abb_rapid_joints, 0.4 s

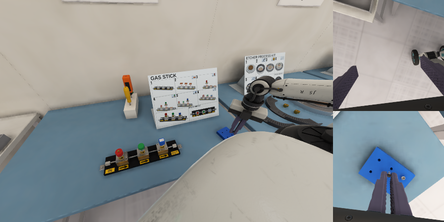R joints 73 125 -91 120 -89 72 -110, 176 -554 916, 0 0 -100, -97 -25 0, 8. L joints 11 129 -2 91 129 -98 0, 329 501 1210, 0 0 -100, 0 -100 0, 128. Torso joints 394. Base. Head -41 41. Camera 133 -56 1371, 56 -50 -66, -66 -75 0
T_ROB_R: MoveAbsJ [72.6,125.4,-90.9,119.9,-88.6,71.8,-110.4], vmax, fine, tool0;
T_ROB_R: g_MoveTo 7.9;
T_ROB_L: MoveAbsJ [10.7,128.7,-2.0,91.2,128.7,-98.3,-0.4], vmax, fine, tool0;
T_ROB_L: g_MoveTo 128.0;
Set_torso [394.3];
Set_base [0.0,0.0,0.0];
Set_head [-41.3,41.4];

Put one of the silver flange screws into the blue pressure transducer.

T_ROB_R: MoveAbsJ [72.8,118.8,-80.1,129.8,-86.9,80.7,-93.2], vmax, fine, tool0;
T_ROB_R: g_MoveTo 5.1;
T_ROB_L: MoveAbsJ [10.6,128.9,-1.9,90.9,128.8,-98.5,-0.5], vmax, fine, tool0;
Set_torso [392.4];
Set_head [-41.2,41.3];
